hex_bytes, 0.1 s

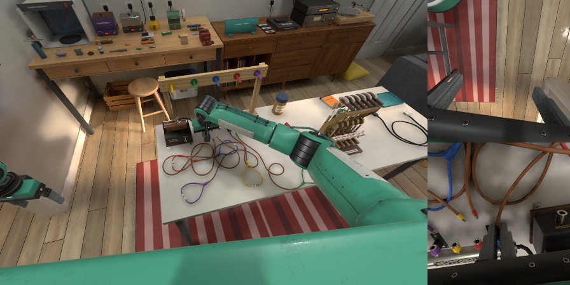R -40 644 552, -6 97 24, -97 0 -26, 6. L -591 616 218, 0 100 0, -99 0 -10, 110. Base. Head -6 52. Camera 691, 0 79 61, 100 0 0

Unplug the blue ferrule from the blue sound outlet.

8498047EC7F57FD804FFF800800800800800800000800800800800800
